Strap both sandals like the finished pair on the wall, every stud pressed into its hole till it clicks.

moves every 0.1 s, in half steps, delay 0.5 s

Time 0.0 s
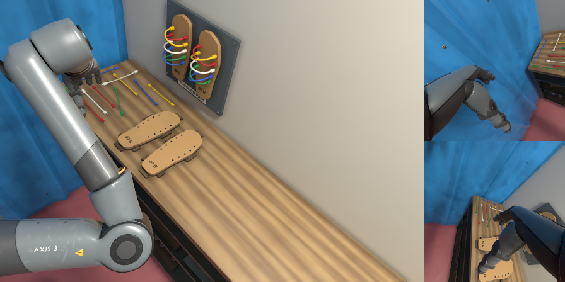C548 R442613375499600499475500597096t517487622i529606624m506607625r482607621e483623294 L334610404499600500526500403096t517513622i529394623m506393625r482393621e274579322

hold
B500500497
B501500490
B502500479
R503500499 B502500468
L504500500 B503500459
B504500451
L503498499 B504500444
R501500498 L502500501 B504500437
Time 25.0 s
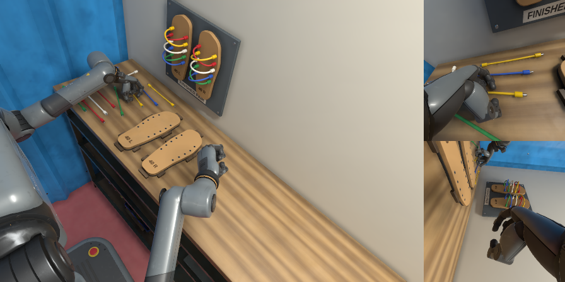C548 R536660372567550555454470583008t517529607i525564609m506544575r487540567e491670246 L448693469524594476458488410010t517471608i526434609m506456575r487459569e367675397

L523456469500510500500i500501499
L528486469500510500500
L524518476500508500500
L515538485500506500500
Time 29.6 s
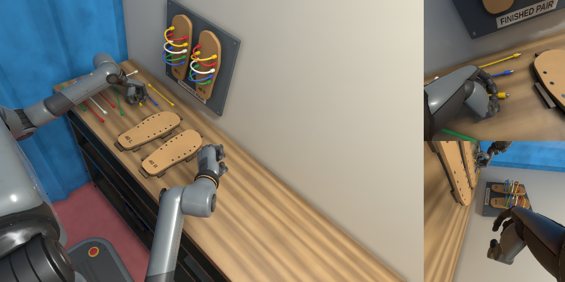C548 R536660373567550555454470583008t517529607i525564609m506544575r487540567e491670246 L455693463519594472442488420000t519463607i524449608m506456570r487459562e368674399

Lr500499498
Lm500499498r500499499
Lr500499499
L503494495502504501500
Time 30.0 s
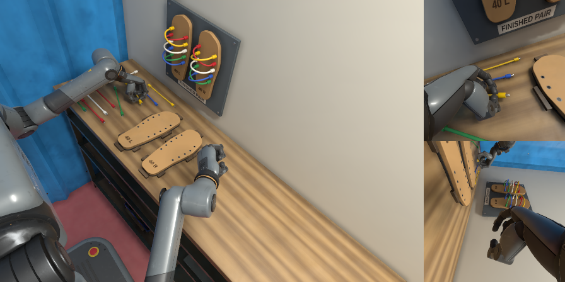C548 R536660373567550555454470583008t517529607i525564609m506544575r487540567e491670246 L455688463519594472442488420000t518463608i524449609m506456567r487459559e369673400

L507482488504508500500
L518476466511518501500
L533476438521532502500
L546482413534546504500
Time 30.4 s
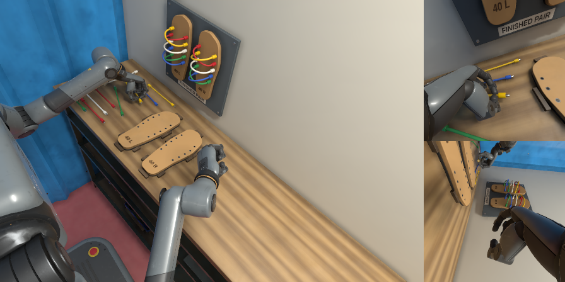C548 R536660373567550555454470583008t517529607i525564609m506544575r487540567e491670246 L455688463519594472442488420000t518463608i524449609m506456564r487458557e369673400

L554490397541554504500
L561494394544558503500
L564494396545558501500t502483490i499516488
L567492400548556498500t502480488i498518486
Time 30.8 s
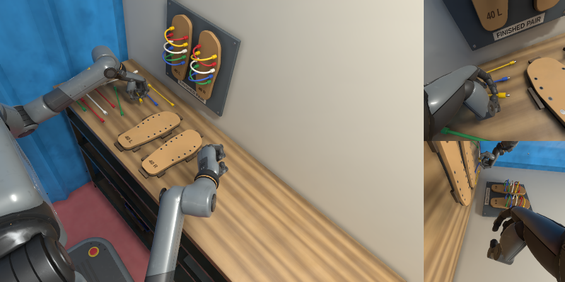C548 R536660373567550555454470583008t517529607i525564609m506544575r487540567e491670246 L458684458516596476433493426000t518463608i524449609m506455563r486457556e368673400

L572490402549554497500t503478486i499520484
L577486410551550493500t503475484i498522481
L581484419553548490500t504473481i498524478
L588480431555546486500t504472480i498525477
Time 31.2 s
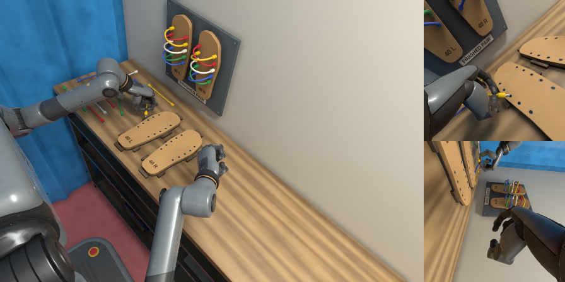C548 R536660372567550555454470583008t517529607i525564609m506544575r487540567e491670246 L470682436508600504409509459000t518463608i524449609m506455563r486457556e366673400

L596474447554542479500
L600470469551536473500
L599466492544530469500
L583470505531522471500
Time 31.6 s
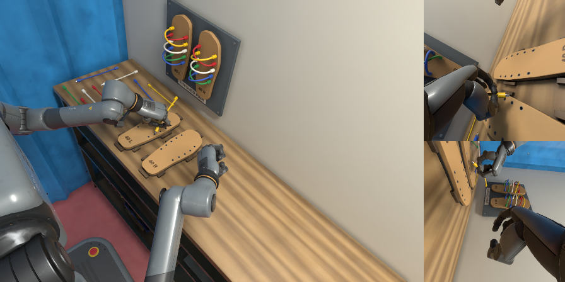C548 R536660372567550555454470583008t517529607i525564609m506544575r487540567e491670246 L487679417519591537402519504000t519463608i524449609m506455563r486457556e372672402

L557478512518514478500
L532486512508508484500
Lt504474482i498524479
Lt503478486i499521483m500499499r500499499
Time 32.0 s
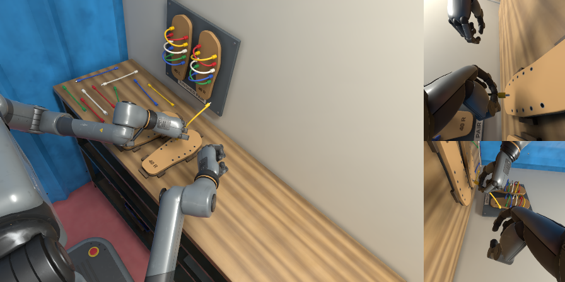C548 R536660372567550555454470583008t517529607i525564609m506544575r487540567e491670246 L509672407546565560412525541000t519462608i524449609m506455563r486457556e384671404

L499500502500500500500t502481489i499518487m500499498r500499498
Lt501485492i499514490
Lt501486492r500499500
Lm500501501r500500501
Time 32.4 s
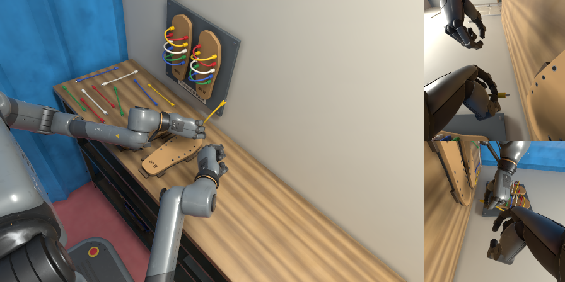C548 R536660373567550555454470583008t517529607i525564609m506544575r487540567e491670246 L520667409561549562421530553000t519462608i524449609m506455563r486457556e387671404

hold
L500506500
L499518497m500500501
L498532495
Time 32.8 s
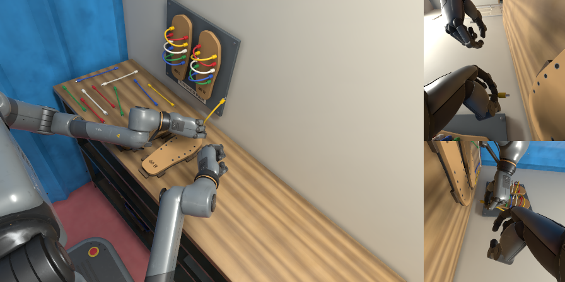C548 R536660373567550555454470583008t517529607i525564609m506544575r487540567e491670246 L520667409561549562421530553000t519463608i524449609m506454561r486457555e387671404

L499544493
L499546493
L500532496
L498520499
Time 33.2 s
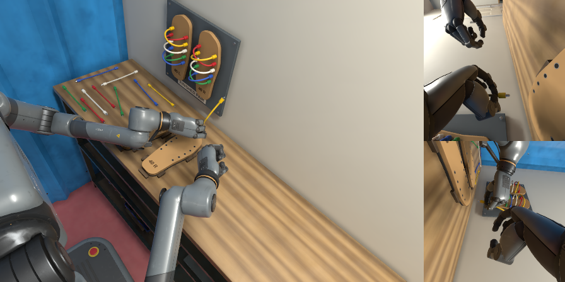C548 R536660373567550555454470583008t517529607i525564609m506544575r487540567e491670246 L520668409561549562421530553000t519463608i524449609m506455563r486457556e387672403

L500512500
L500510500
L500508500
L500508500
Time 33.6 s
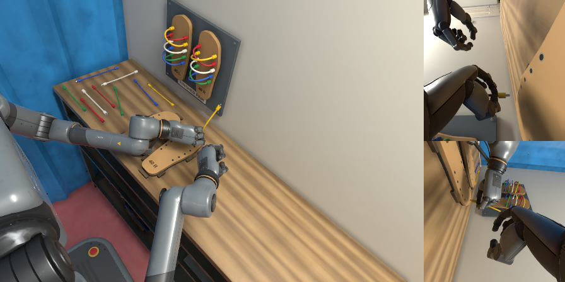C548 R536660373567550555454470583008t517529607i525564609m506544575r487540567e491670246 L520677408561550562421530553000t519463608i524449609m506455563r486457556e385676398

L499508502
L497508501t501485492
L494508499496500503500t502482489i499517487
L492508498495500504500t503479487i499519484
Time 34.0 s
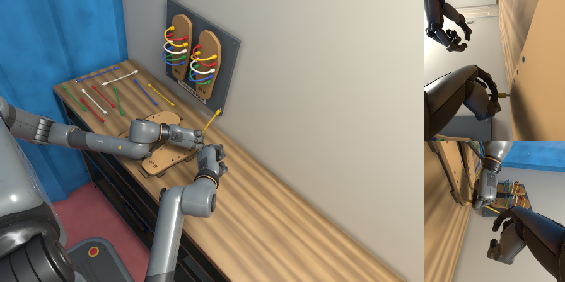C548 R536660373567550555454470583008t517529607i525564609m506544575r487540567e491670246 L520680408561549562421530553000t519463608i524449609m506455563r486457556e385676396

L491510500494500506500t503476485i498521482
L491512500t504474482i498523479
Lt504472480i498525477
hold
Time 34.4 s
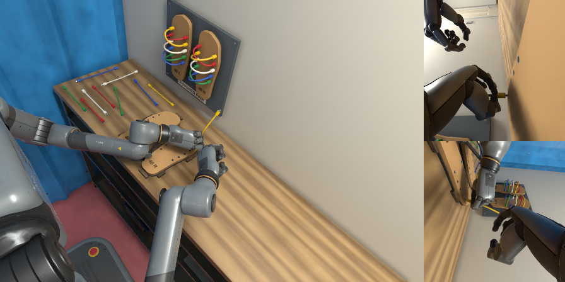C548 R536660372567550555454470583008t517529607i525564609m506544575r487540567e491670246 L520681408561550562421531553000t519463608i524449609m506455563r486457556e385677396

L497512501
hold
L497512501498500504500
hold
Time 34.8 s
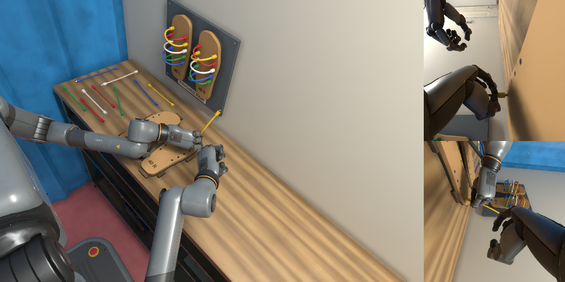C548 R536660372567550555454470583008t517529607i525564609m506544575r487540567e491670246 L518681407560553561420530552000t519462608i524449609m506455563r486457556e384676398

hold
L495516502
L494522503
L494526503
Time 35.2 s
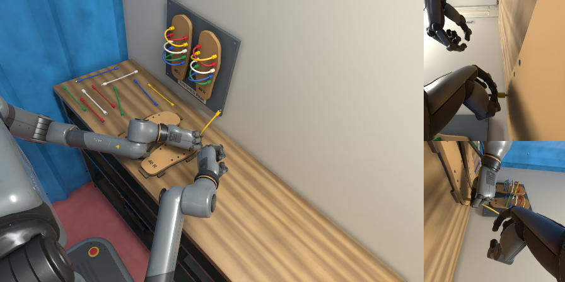C548 R536660372567550555454470583008t517529607i525564609m506544575r487540567e491670246 L518681407560553560420530552000t519462608i524449609m506455563r486457556e384676398

L494530503
hold
hold
hold
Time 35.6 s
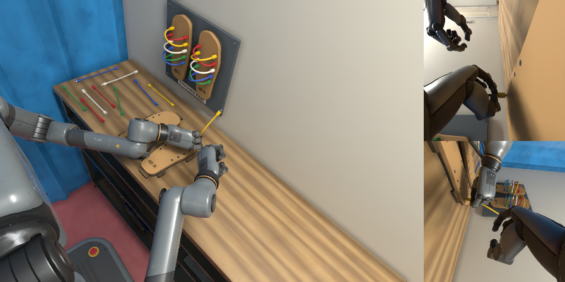C548 R536660372567550555454470583008t517529607i525564609m506544575r487540567e491670246 L518681407560553560420530552000t519462608i524449609m506455563r486457556e384676398

hold
hold
L497512505t504474481i498524478m500500501r500501501
L499502506t502484490i499514488m500501504r500502504
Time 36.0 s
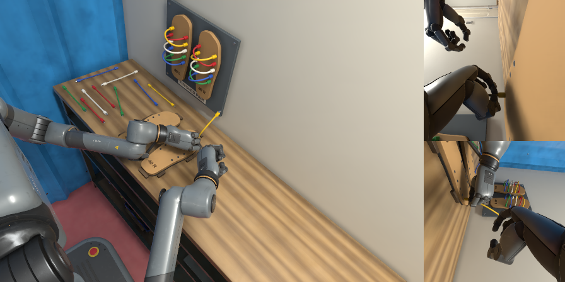C548 R536660372567550555454470583008t517529607i525564609m506544575r487540567e491670246 L517682407560553560420531552000t519462608i524449609m506455563r486457556e383676397

L499500506t499500497i500497497m500499507r500500506
Lt498508500i501488500m500501509r500502508
Lt498510501i501488501m500501508r500501506
L498498499t499510501i501489501r500501506
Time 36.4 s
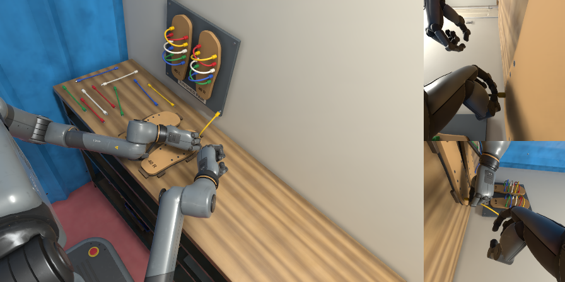C548 R536660372567550555454470583008t517529607i525564609m506544575r487540567e491670246 L517682407560553560420530552000t519462608i524449609m506455563r486457556e383676398

L496498495t500504500i500497500m500500502r500501505
L489496490t501500500r500501502
L477492479500498500500i500502500
L464488474495496502500r500500499
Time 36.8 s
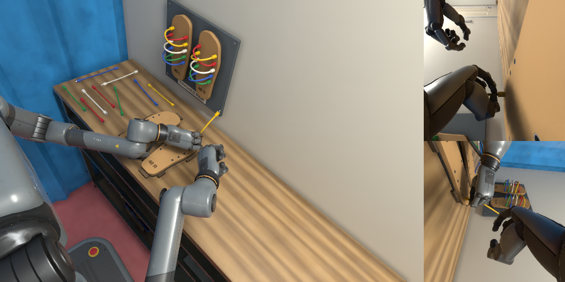C548 R536660373567550555454470583008t517529607i525564609m506544575r487540567e491670246 L517682408559554560420530552001t517466606i525441608m506456572r487459563e383675398

L446482487484490505500
L431478511472484510500
L422478540459474514500
L415480562448464518500
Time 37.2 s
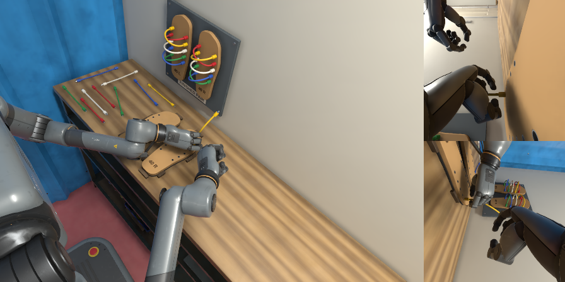C548 R536660373567550555454470583008t517529607i525564609m506544575r487540567e491670246 L515682406559554560420529552009t517471607i526436609m506456575r487460568e381676397

L411484570444460516500
L409486574445456514500
L405490577446454512500
L403494576447452510500
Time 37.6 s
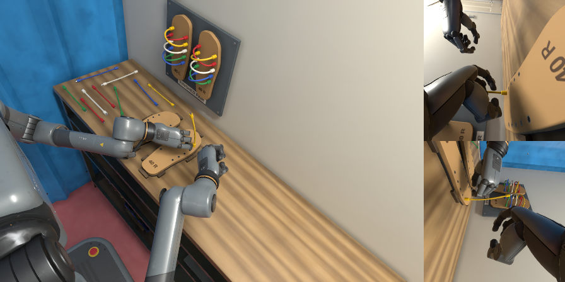C548 R536660372567550555454470583008t517529607i525564609m506544575r487540567e491670246 L502678406550566556414532539008t518471607i525436609m506456575r487460567e371675398

L402498575450448510500
L402502575453448507500
L400506574455448503500
L401510572458446503500
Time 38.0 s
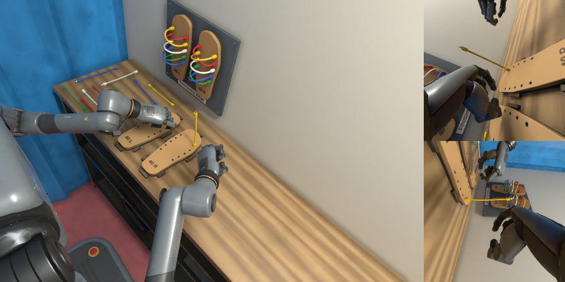C548 R536660372567550555454470583008t517529607i525564609m506544575r487540567e491670246 L482675420528590535405531497008t518471607i525436609m506456575r487460567e362672399

L399516571461444502500
L400520569464446499500
L406524563467450498500
L415528554471454498500
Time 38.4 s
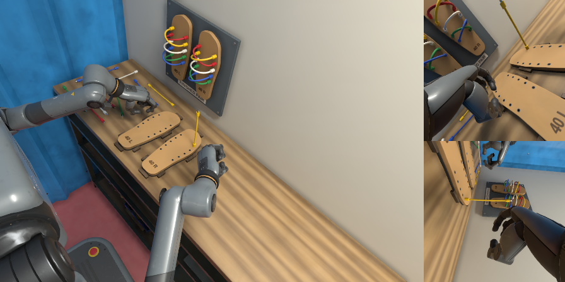C548 R536660373567550555454470583008t517529607i525564609m506544575r487540567e491670246 L460676436515599507413517453008t518471607i525436609m506456575r487460567e354672394

L437536542480466499500
L462542525489478499500
L483536511
L496526503
